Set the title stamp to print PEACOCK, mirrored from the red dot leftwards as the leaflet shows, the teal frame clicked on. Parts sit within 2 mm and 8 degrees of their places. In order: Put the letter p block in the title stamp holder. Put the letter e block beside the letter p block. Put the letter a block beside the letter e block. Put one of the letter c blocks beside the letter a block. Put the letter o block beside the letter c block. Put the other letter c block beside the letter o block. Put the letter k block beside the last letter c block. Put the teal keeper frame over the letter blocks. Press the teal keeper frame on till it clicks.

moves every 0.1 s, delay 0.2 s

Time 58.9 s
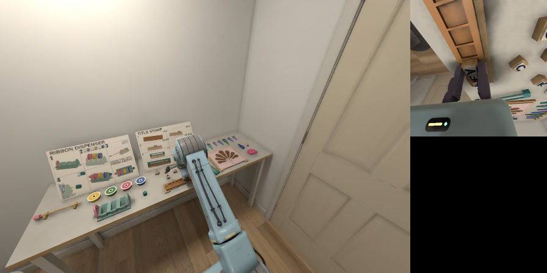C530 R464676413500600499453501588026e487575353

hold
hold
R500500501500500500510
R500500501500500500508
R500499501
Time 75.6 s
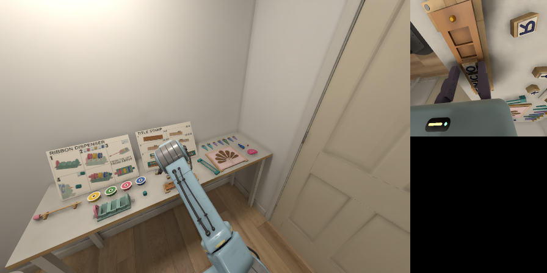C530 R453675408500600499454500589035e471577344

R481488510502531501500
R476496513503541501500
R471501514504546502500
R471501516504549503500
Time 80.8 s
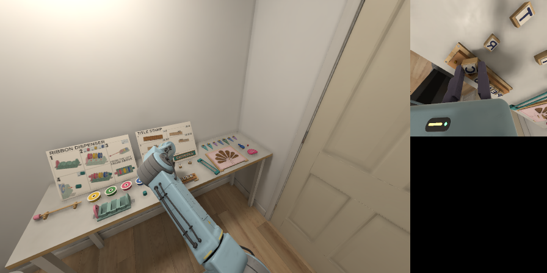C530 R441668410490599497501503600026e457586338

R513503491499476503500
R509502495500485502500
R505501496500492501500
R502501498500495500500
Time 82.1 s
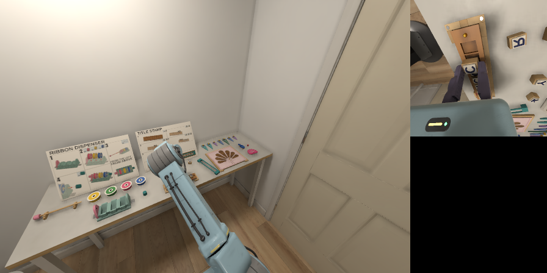C530 R448672405488599491453502588026e466579341

R500506500
R500505500501501501500
R500504500
R500503500500500500500
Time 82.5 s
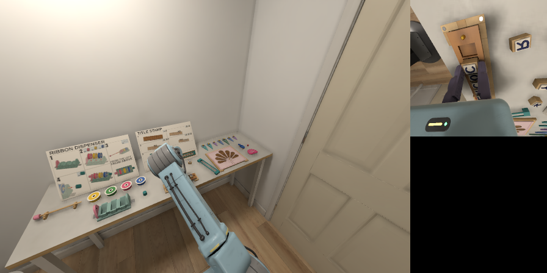C530 R448675405488599491453502588026e465581342

hold
hold
R500500500500500500510
R500500501500500500508
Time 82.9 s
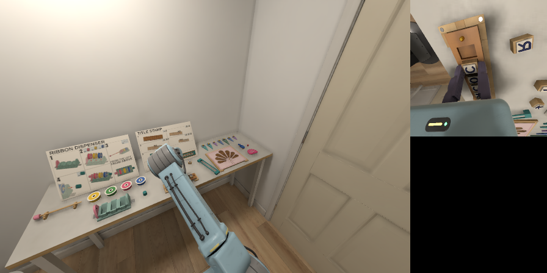C530 R448677405487599491453502588026e465581342

R500499501
R500497501
R500492500
R501486502500502500500
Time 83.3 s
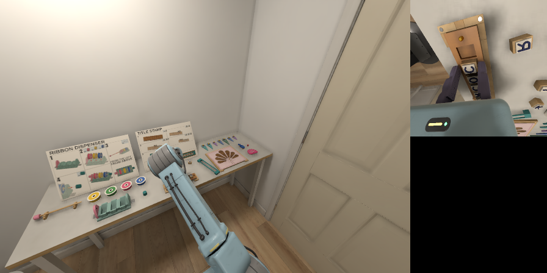C530 R448676405487599491453502588034e465581342

R503482507500509499500
R507483515500518497503
R512489523500528496500
R516497530501536496500
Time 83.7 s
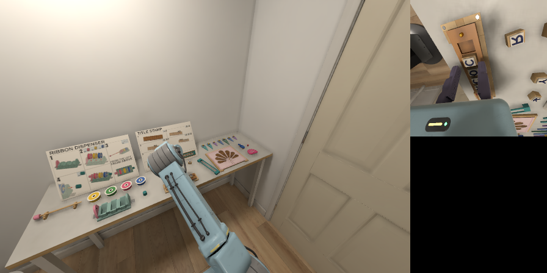C530 R449671407487599492458502591034e466579341

R517500533502540496500
R518501534502541497500
R518501535503541498500
R519501535503542499500e502528515
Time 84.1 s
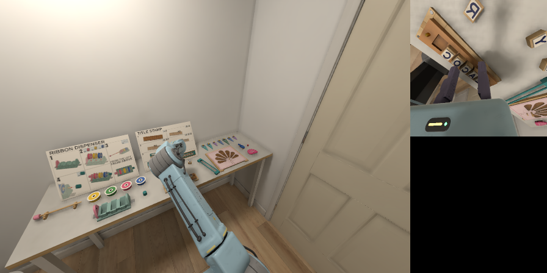C530 R455668419491600498508502600037e465586344

R518501535503543500500
R519502535504542500500
R519503535505542501500
R518503534505540502500
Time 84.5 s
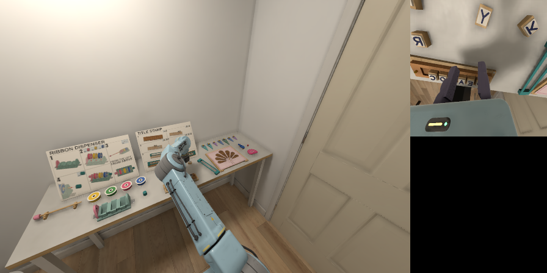C530 R463669434494600506566499575037e467598351

R516504530504536503500
R513504525504530503500
R509503518504521502500
R506502512503513501500
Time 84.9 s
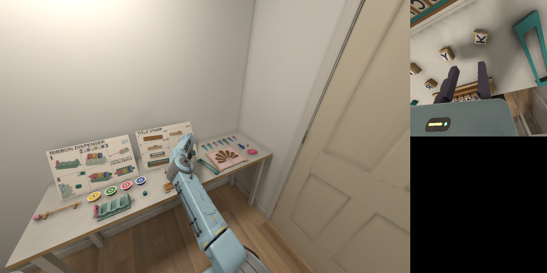C530 R471670448498599514597498525037e474609360

R504501506501507501500
R501500503501503501500
R500500501
hold
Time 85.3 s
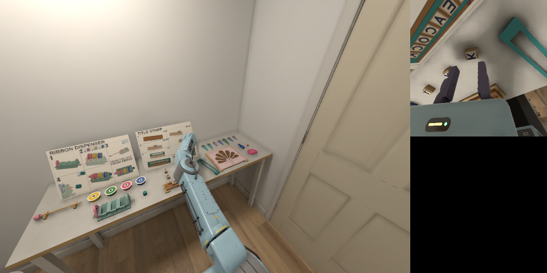C530 R474671453500598517600500501037e479614363

hold
hold
R500504501
R500509502
R501514502
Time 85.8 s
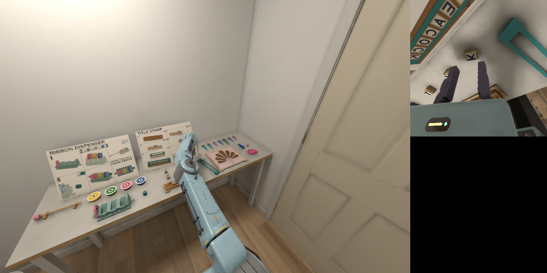C530 R474671454500598518600500501037e479614363

R501516502500501500500
R500515502
R500512502
R499507501
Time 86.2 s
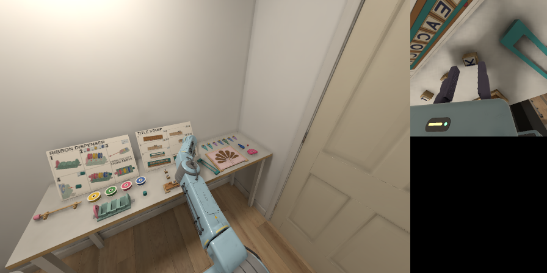C530 R474676454500598518600500500037e480617364

R499504501500500500485
hold
R499500500
R499500500
